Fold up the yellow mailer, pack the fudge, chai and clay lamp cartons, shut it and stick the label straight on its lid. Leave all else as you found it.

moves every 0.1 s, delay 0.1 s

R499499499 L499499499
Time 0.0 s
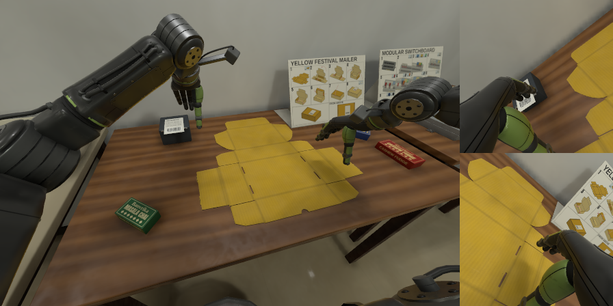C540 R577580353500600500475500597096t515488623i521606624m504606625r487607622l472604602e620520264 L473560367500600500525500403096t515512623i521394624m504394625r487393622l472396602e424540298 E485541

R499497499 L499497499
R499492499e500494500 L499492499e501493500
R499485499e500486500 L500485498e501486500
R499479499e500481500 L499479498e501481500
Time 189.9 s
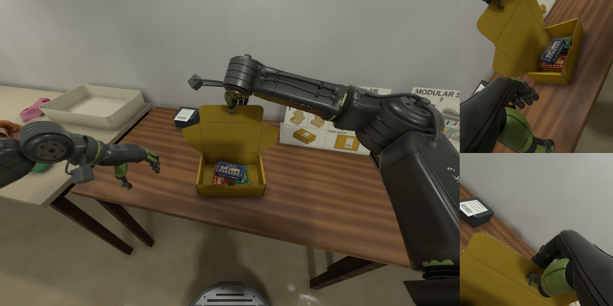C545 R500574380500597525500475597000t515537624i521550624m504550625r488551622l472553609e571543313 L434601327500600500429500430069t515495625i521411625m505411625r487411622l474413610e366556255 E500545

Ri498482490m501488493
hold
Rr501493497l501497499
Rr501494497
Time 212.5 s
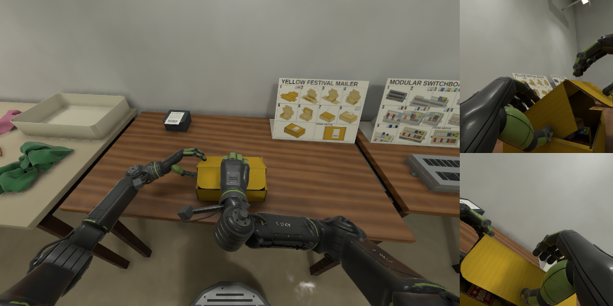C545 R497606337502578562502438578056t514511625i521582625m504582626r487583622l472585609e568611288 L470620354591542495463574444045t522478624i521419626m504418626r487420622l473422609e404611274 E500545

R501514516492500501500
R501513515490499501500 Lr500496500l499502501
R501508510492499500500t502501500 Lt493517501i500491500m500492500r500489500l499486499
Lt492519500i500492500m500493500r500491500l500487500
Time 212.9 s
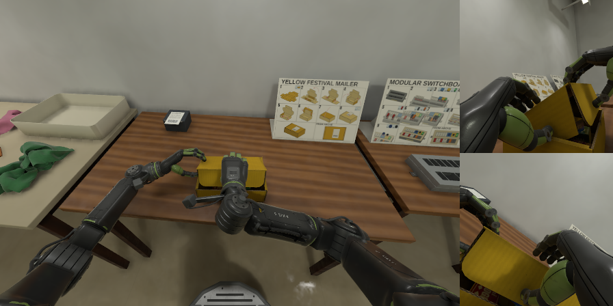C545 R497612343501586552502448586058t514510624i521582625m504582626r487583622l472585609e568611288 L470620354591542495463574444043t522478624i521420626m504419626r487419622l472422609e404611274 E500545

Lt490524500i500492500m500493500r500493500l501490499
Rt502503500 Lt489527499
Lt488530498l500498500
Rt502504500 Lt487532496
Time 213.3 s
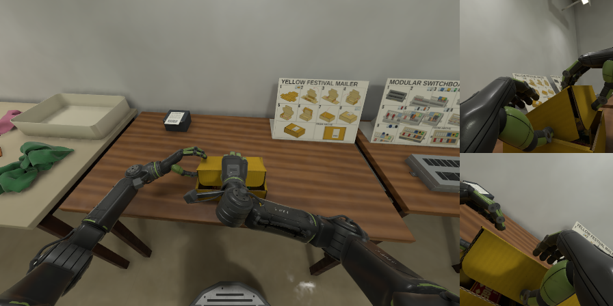C545 R497613343501586550501450586058t515509624i521582625m504582626r487583622l472585609e568611289 L470619354591541495463574444055t521481625i521411626m504411626r487410622l473410609e404611274 E500545

Lt486533495
R501501501t502504500 Lt485535494
R501504502495500500500t502504500 Lt485535493
R501507503489500500500 Lt484537492
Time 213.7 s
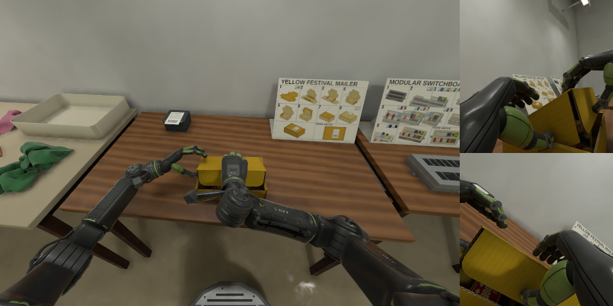C545 R497613343501587549501451587057t515510624i521582625m504582626r487583622l472585609e568611289 L470618355591541495463574444060t519485625i521411626m504411626r487410622l473409609e404610274 E500545

R500508502489500500500t501504500 Lt485535492
R500507500494500500500 Lt485532493
R500506498497500500500t500504500e501500500 Lt485529493
R500507497498500500500e502500500 Lt485526494
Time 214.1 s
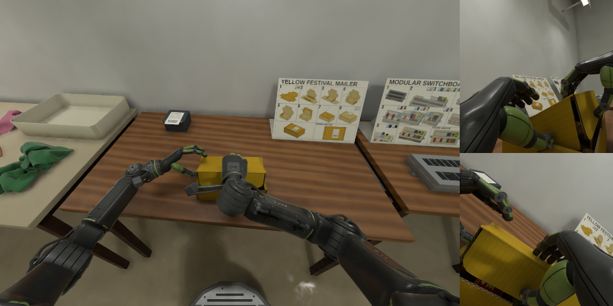C545 R497616343500592538501462592059t516510624i521583625m504584625r487583622l472585609e566611289 L470618355591541495464574444061t518487625i521411626m504411626r487410622l473409609e404610274 E500545

R500507498497500500500m501497499 Lt486523494
R500507498496500500500t500506500 Lt486522495
R500508497495500500500i500497501m501494500 Lt486521495
R500510496494500500500
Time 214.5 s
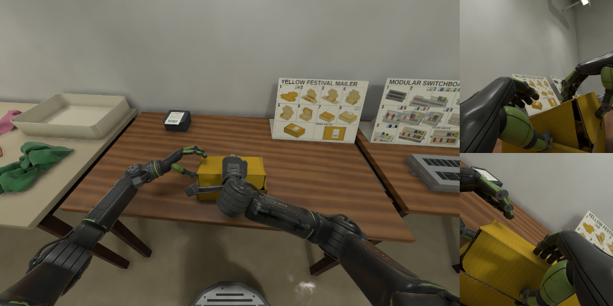C545 R497616342500593536502464593060t516511624i521585625m504587625r487584622l472585609e566611290 L470618354591541495463574444058t518484623i521411626m504411626r487410622l473409609e404611274 E500545

R500511497t499504500i499494500m501491500
Rm501489500 Lt485522497
R500511498496499499500i499492500m501488499r500497500
Ri500491500m501487499
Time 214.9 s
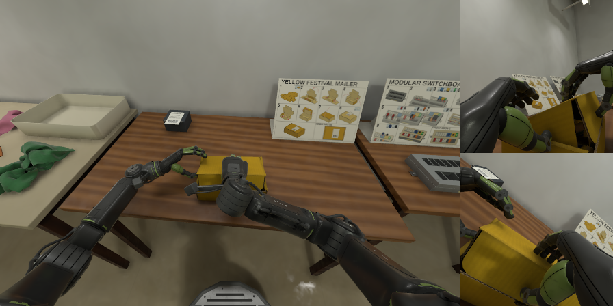C545 R497616342500594535502465594061t515512624i521586625m504589625r487585622l472585609e566611290 L470618354591541495463574444058t517484622i521411626m504411626r487410622l473409609e404611274 E500545

Rm501485499r500496500
R500506498498500500500i500490500m501484499
R500500498501500500500i500489500m501483499r500496500
R500495500503500500500i500489500m501483498
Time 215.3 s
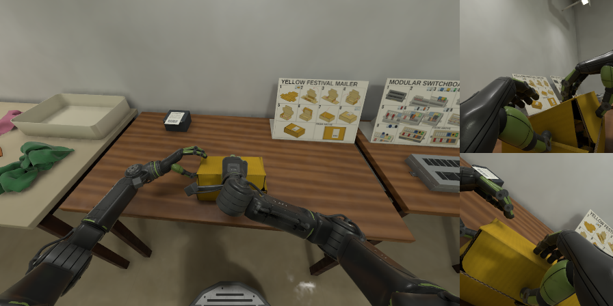C545 R497616342500593536502464593060t515511625i521585625m504587626r487583622l472585609e566611289 L470618354591541495463574443058t518484622i521410626m504411626r487410622l473409609e404611274 E500545

R501493502503500500500m500485498
R501499504500500500500r500501500 Lt484522497
R501506506498500500500i500499500m500494499r500502500
R501509505497500500500i500505500m500497499 Lt484522497
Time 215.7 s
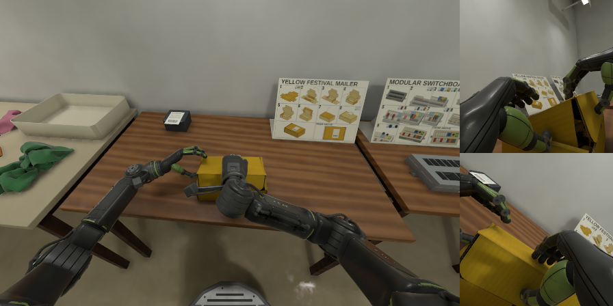C545 R497614343500592539502461592051t515509624i521575625m504574624r487581622l472585609e566610290 L470618354591541495463574443058t517484622i521411626m504411626r487410622l473409609e404611274 E500545

R501511503497500500500t500508500i500507500m500499500
R501513501496500500500m500501501
R501514500495500500500t500508500m500501502
R501515499495500500500m500500502
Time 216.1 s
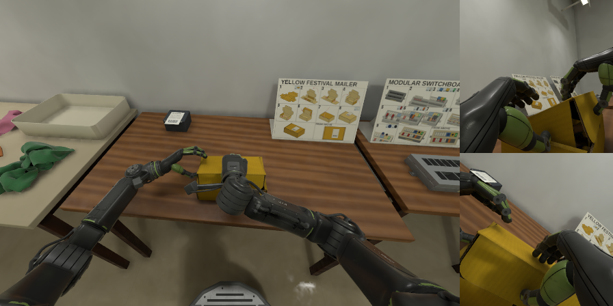C545 R497615343500593536502464593054t514511624i521581625m504579623r487583622l472585609e566611290 L470618354591541495463574444058t516483622i521411626m504411626r487410622l473409609e404611275 E500545

R501516498495500499500m500498502
R501516499t501505500
Rt501503500 Lt486522498
R502515500496500500500 Lt487522498
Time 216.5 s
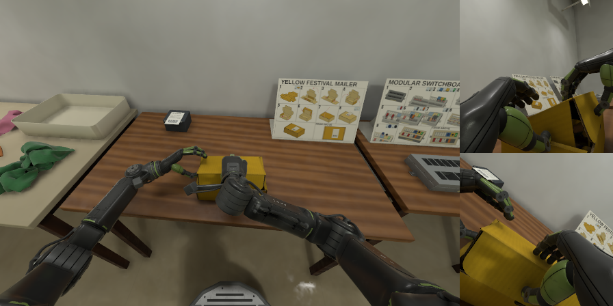C545 R497616342500594535501465594056t514514624i521584625m504586625r487583622l472585609e566611290 L470618354591541495463574444058t516483622i521410626m504411626r487410622l473409609e404611275 E500545

Rt501502500i500497500m500492501
Ri500496500m500490501 Lt487523497
R502514501t501501500i500495500
R502511501497500500500m500489501
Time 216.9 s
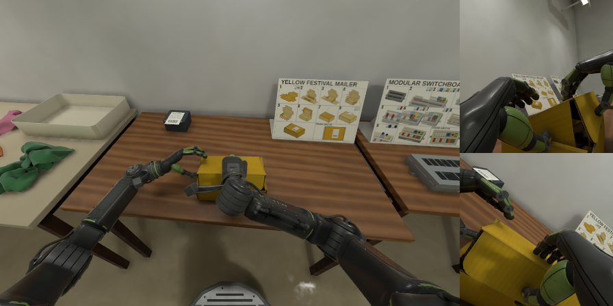C545 R497616342500594535501465594057t514513624i521585625m504587626r487583622l472585609e566611290 L470618354591541495463574444058t516483622i521410626m504411626r487410622l473409609e404611275 E500545

R502507501498500500500t501501500i500494500m500488500
R501504502500500500500m500487500
R501500502501500500500t501501500e502498502
R501497501502500500500i500496500m499488498e502497503
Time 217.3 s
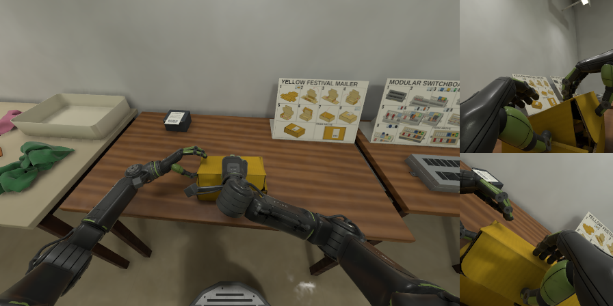C545 R497615342500593538501462593056t515510624i521581625m504582627r487583622l472585609e567611290 L470618354591541495463574443058t518483622i521410626m504411626r487410622l473409609e404611274 E500545

R501494501503501500500
R501495503501501500500i500501500
R501500505499500500500t501505500i500503500m500497498
R501503507498500500500m501499499
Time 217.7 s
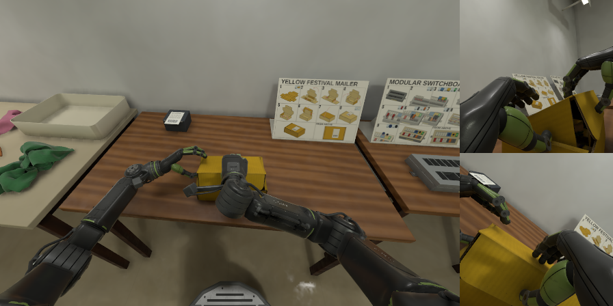C545 R497613343501592539501461592054t515508624i521580625m503575625r487583622l472585609e566610290 L470618354591541495463574443058t518483622i521411626m504411626r487410622l473409609e404611274 E500545

R501504508497500500500t501507501i500502500m501502500
R501503507t500508500m501503500
Rm500504500
Rt500508500m500505501 Lt485522498
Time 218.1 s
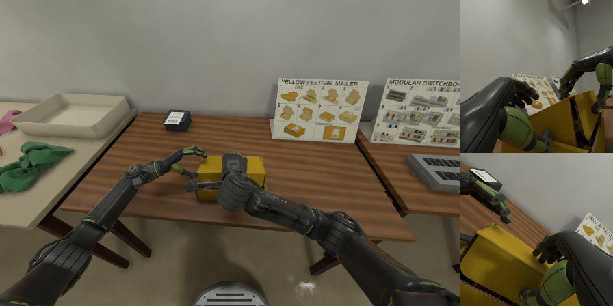C545 R497614344501593536501464593055t515510625i521582625m504578624r487583622l472585609e566609291 L470618354591541495463574444058t518483622i521411626m504411626r487410622l473409609e404611274 E500545

Rm500505501
Rt500507500
R501503502499500501500 Lt485522497
R501506502
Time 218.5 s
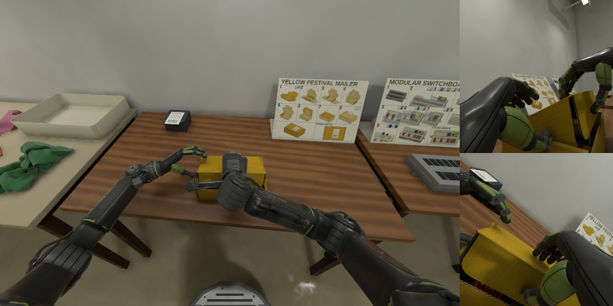C545 R497615344500593536501464593056t515512625i521582625m504582625r487583622l472585609e566610291 L470618354591541495463574444058t517483623i521411626m504411626r487410622l473409609e404611274 E500545

R501507502498501500500 Lt484522497
R500507502498501500500
R500506502498500500500
R501507501
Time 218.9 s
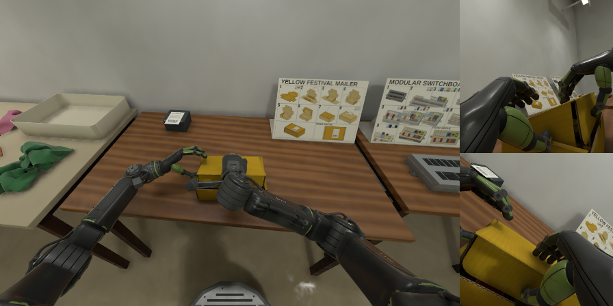C545 R497617344500594533502467594057t515512625i521582625m504584625r487583622l472585609e566610290 L470618354591541495463574444058t517483622i521411626m504411626r487410622l473409609e404611274 E500545

R501507500499500500500
R501508499t501506499m500498500
R501507500498500500500
Rm499496500
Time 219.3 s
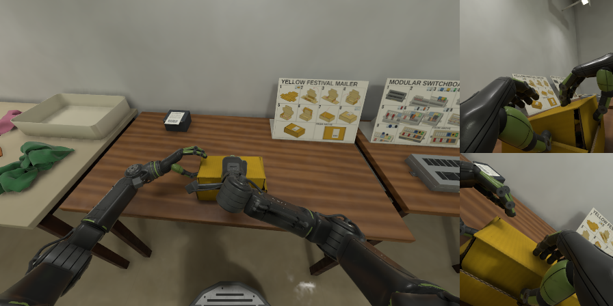C545 R497619343500595533502467595059t515510624i521583625m504585625r487583622l472585609e566611289 L470618354591541495463574444058t517483622i521410626m504411626r487410622l473409609e404611274 E500545

hold
Rt500508500m499496501
Rt500503500i500503500m500500501r500504500l500503500 L501510501
R501502500t501500500i500507500m500504501r500507500l500504500 L498505501
R501502498498500500500t500499500i499508500 L495498501
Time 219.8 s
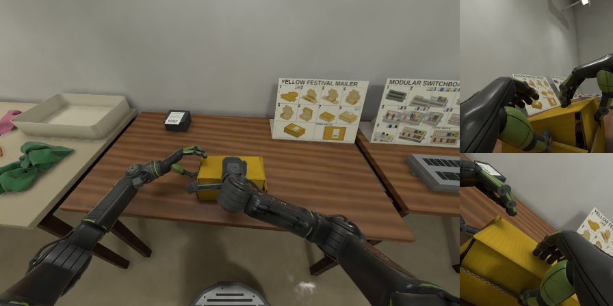C545 R497619343500595532502468595060t515509624i521584625m504585625r487585622l472587609e566611289 L470618354591541495463574443058t517484622i521411626m504411626r487410622l473409609e403610274 E500545

R501502497497500500500t500499500i500504500m500504500 L491490500
R501501495t500498500m500503500l501501500 L488483499
R501500493498500500500t500497500l500501500 L483472497t508498503
R501499492497500500500t500496500l500502499 L480467494t512493504e480485496
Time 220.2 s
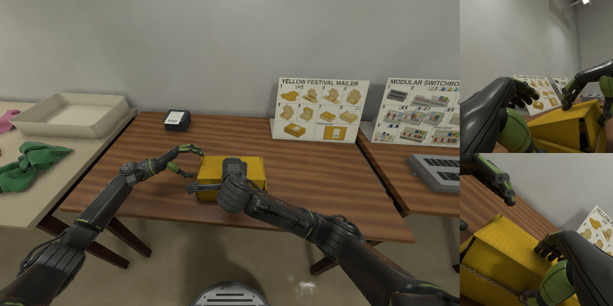C545 R497619341501595530502470595068t515508624i521590625m504592626r487590622l473590609e566611288 L465613353591542495463573443079t502504620i521410626m504411626r487410622l473409609e399608271 E500545

R500499492i500498500m500498500 L477466493t511492504e478483495
R500500493498500501500m500496500 L478467494
R501504494498500500500m500495499 L486478496
R501507494498499500500i500497500m500494499 L495490498t501499500
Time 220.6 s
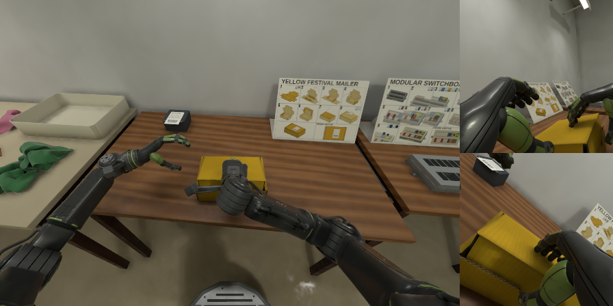C545 R497619338500596527502473596073t515505624i521591625m504593626r487590622l473588609e566612287 L456600351591542495463574443071t514497624i521410626m504411626r487410622l473409609e391602269 E500545

R501509495
R501511496m500494500
R501512497i500498501m500494500e504502497
R501511498
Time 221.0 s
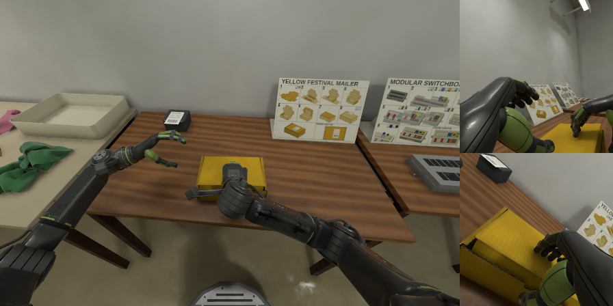C545 R497623337500597526501474597070t515504624i521589625m504591625r487590622l473588609e567613285 L455599351591542495463574443070t515496624i521410626m504411626r487410622l473409609e391602269 E500545

R501510499i500501500m500495500
R501511499
R501507499m500496501
hold
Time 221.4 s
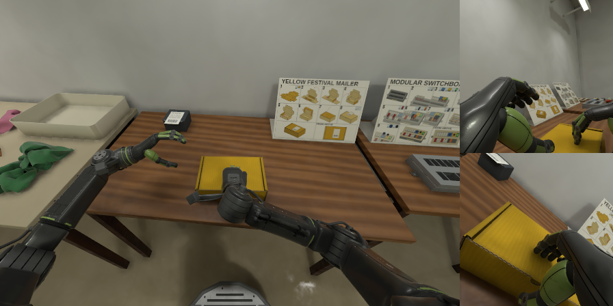C545 R497627337500596527501473596070t515504624i521589625m504589624r487590622l473588609e568614285 L455599351591542495463574443070t515496624i521410626m504411626r487410622l473409609e391602269 E500545

R501496498
R501484497
R501472496
R501465494m500502500
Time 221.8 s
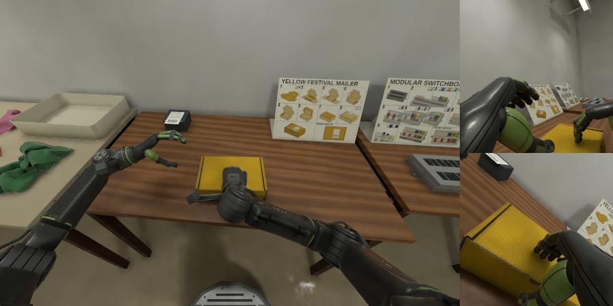C545 R497623336500597526501474597068t515504624i521589625m504586626r487590622l473588609e566613286 L455599351591542495463573443070t515496624i521410626m504411626r487410622l473409609e391602269 E500545

R501461493m500504499e488487517
R501460492e486485519
R501472494m500502500e489489513
R501488497
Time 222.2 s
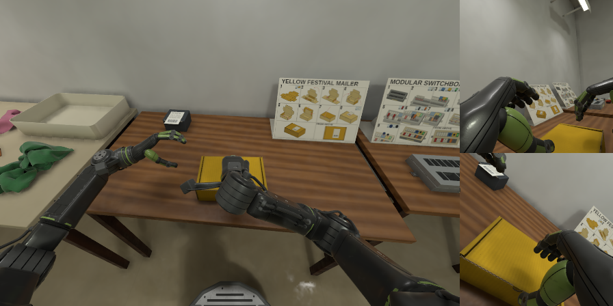C545 R497608334500597526501474597070t515504624i521589625m504589625r487590622l473588609e562608292 L455599351591542495463574443070t515496624i521410626m504411626r487410622l473409609e391602269 E500545

hold
hold
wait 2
L501500500
hold
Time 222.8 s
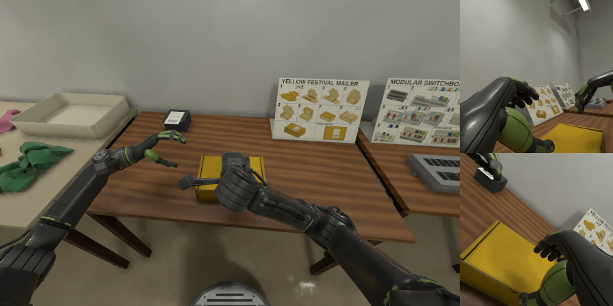C545 R497605333500597525501475597070t515504624i521589625m504589626r487590622l473588609e561607293 L455599351591542495463574443070t515496624i521410626m504411626r487410622l473409609e391602269 E500545

hold
hold
B501501498
B507503489
L501499499 B517506475
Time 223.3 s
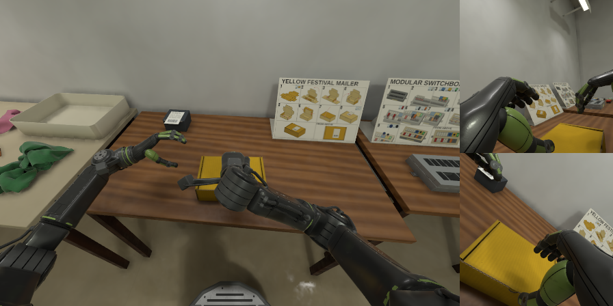C545 R497605333500597526501474597070t515504624i521589625m504589626r487590622l473588609e561607294 L455599352591542495463574444070t515496624i521410626m504411626r487410622l473409609e391602271 E500545

B527509460
B536511448
B543513439
B548514432
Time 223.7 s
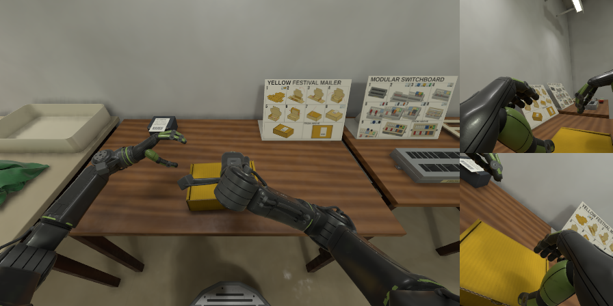C545 R497605334500597526501474597070t515504624i521589625m504589626r487590622l473588609e562607295 L455599352591542495463574444070t515496624i521410626m504411626r487410622l473409609e392602276 E500545

B549514428
B549514427
B547514430
B543513438
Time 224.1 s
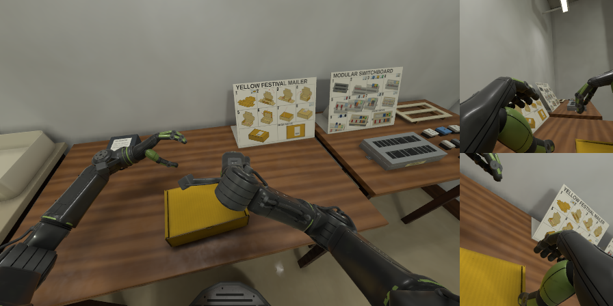C545 R498606333500597525501475597070t515504624i521589625m504589626r487590622l473588609e562607294 L456599351591542495463574443070t515496624i521410626m504411626r487410622l473409609e392602275 E500545

B537511447
B528509458
B519506471
B509503486
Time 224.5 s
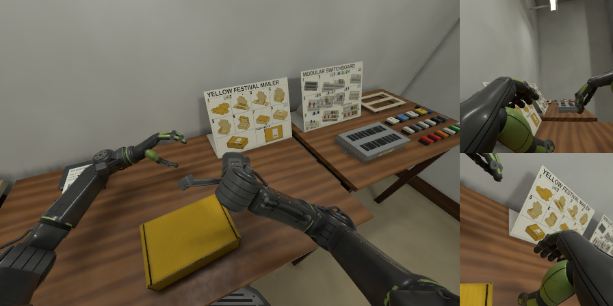C545 R498606332500597525501475597070t515504624i521589625m504589626r487590622l473588609e562607292 L456599350591542495463573443070t515496624i521410626m504411626r487410622l473409609e391602269 E500545

hold
hold
hold
hold
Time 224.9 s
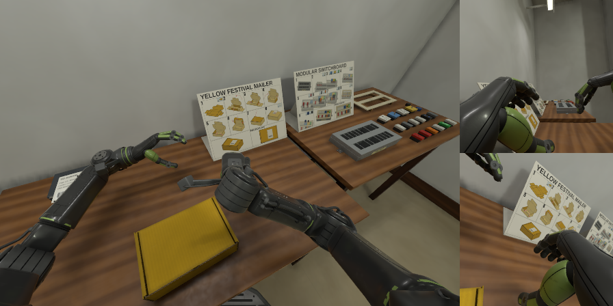C545 R497605333500597526501474597070t515504624i521589625m504589626r487590622l473588609e561607293 L455598351591542495463574444070t515496624i521410626m504411626r487410622l473409609e391602270 E500545

hold
hold
hold
hold
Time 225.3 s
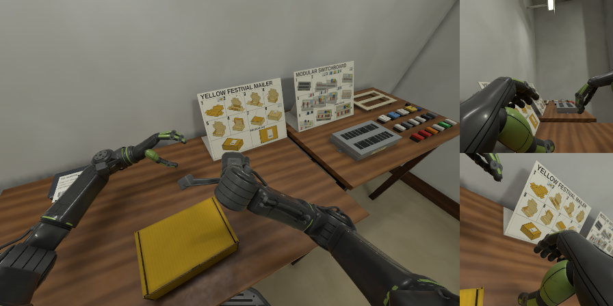C545 R497606333500597525501475597070t515504624i521589625m504589626r487590622l473588609e561607293 L455599351591542495463573443070t515496624i521410626m504411626r487410622l473409609e391602269 E500545

hold
L485502488501491503500t500498500m500502500r500501500l500502501e490505473
L469505477503481506500t500488500i500510500m500512500r500511500l500512501e478504445
L463506470504478508500
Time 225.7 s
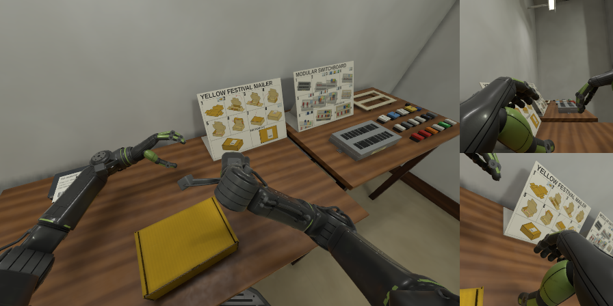C545 R497606333500597525501475597070t515504624i521589625m504589626r487590622l473588609e561607293 L451600348589545504466573441069t515495624i521411626m504412626r487410622l473410609e386603257 E500545

L464505470504478508500t500489500i500510500m500512500r500511499l500510499
L466506472504478507500t500490500i500511500m500512500r500512499l499508499e489494438
L467507473503478507500t500491500i500512500m500506500r500511500l499503500e500499439
L466508472503478508500t500493500i500507500m500506500r500505500l500505500e507500440
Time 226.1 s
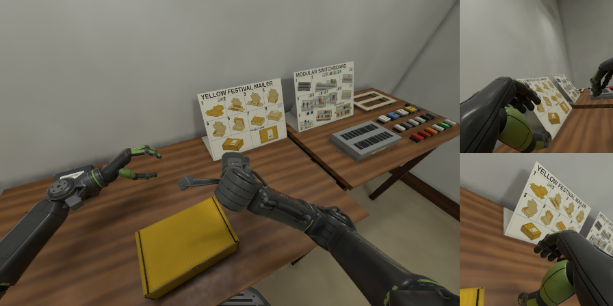C545 R497606333500597525501475597070t515504624i521589625m504589626r487590622l473588609e561607293 L435603338577553535478574436039t515480625i521425626m504428626r487426621l473425609e381600231 E500545

L466508472503478508500t500497500i500504500r500503500e512499442
L466508471503478507500t500498499i500503499m500503499e517500445
L466508472503478507500t501490498i499507498m500504499
L466509473503478507500t500499500i500500499m500500499
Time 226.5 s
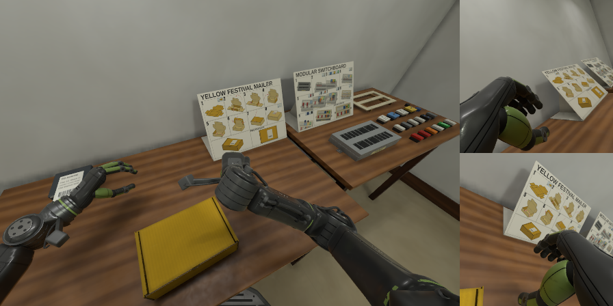C545 R497606333500597525501475597070t515504624i521589625m504589626r487590622l473588609e561607293 L421605329558558558490575435029t515476624i521431626m504432626r487431621l473429609e385599212 E500545

L467509473503478507500i500498500m500499500
L468509473503478508500
L468508473503478508500
L468509474503478507500
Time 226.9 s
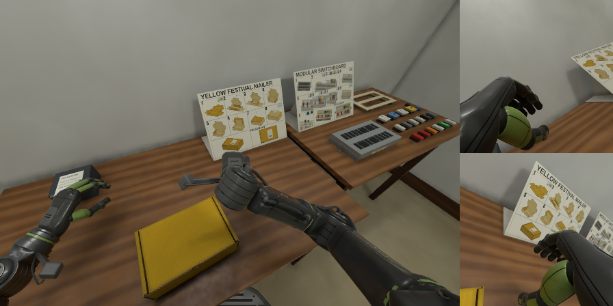C545 R497605334500597525501475597070t515504624i521589625m504589626r487590622l473588609e561607294 L403609317525559577504579438027t515474624i521432625m504432625r487431621l473429609e404603190 E500545

L468509475503478507500e549514483
L469508476503478507500e550515490
L469508476503479508500e551518498
L468510478503479508500e551522508
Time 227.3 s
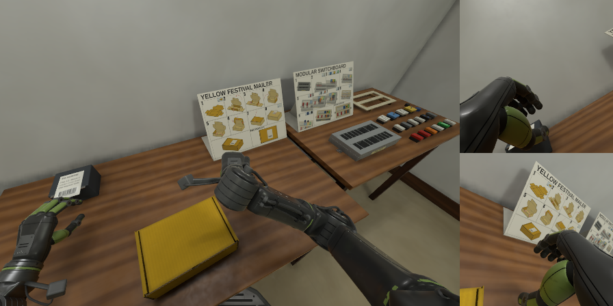C545 R497605334500597526501474597070t515504624i521589625m504589626r487590622l473588609e561607294 L387613306491556582515583446027t515474624i521432625m504432625r487431621l473429609e426610185 E500545

L469511483503480507500e546525519
L474513499502485504500e526523526
L479515515501492502500e505520529
L484515524501497501500e492516528
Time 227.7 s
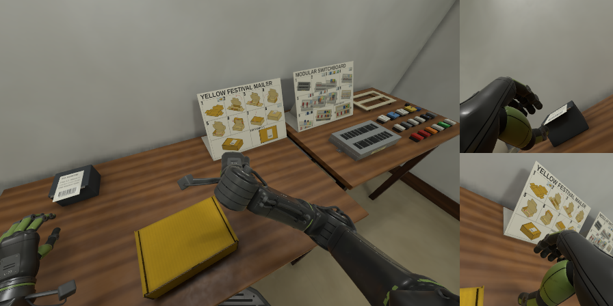C545 R497605334500597526501474597070t515504624i521589625m504589626r487590622l473588609e561607294 L373618303466551579521586454027t515474624i521432625m504432625r487431621l473429609e438620196 E500545

L488513525
L494507516
hold
hold
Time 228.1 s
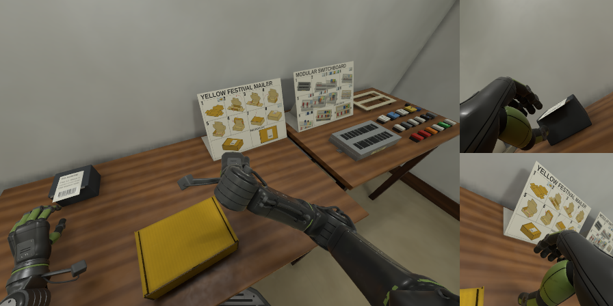C545 R497605333500597525501475597070t515504624i521589625m504589626r487590622l473588609e561607293 L368623310465550579521587455027t515474624i521432625m504432625r487431621l473429609e435623202 E500545

hold
L497501510
L492502520
L491502522
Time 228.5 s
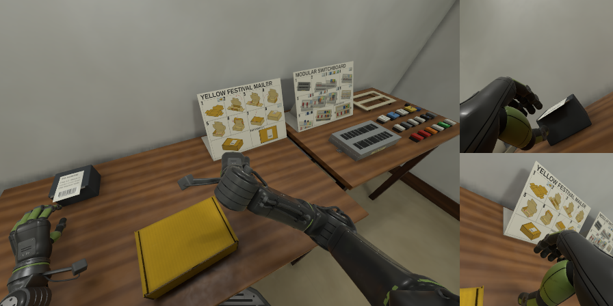C545 R497605334500597526501474597070t515504624i521589625m504589626r487590622l473588609e561607294 L367623313465550579521587455027t515474624i521432625m504432625r487431621l473429609e432624206 E500545

L492501520
L493500518
L494500517
L493500517
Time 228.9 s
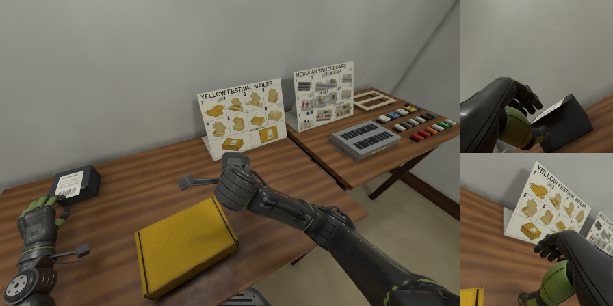C545 R497605333500597526501474597070t515504624i521589625m504589626r487590622l473588609e561607293 L364624321465550579521587454027t515474624i521432625m504432625r487431621l473429609e428625210 E500545

L493500516
L496500509
hold
hold
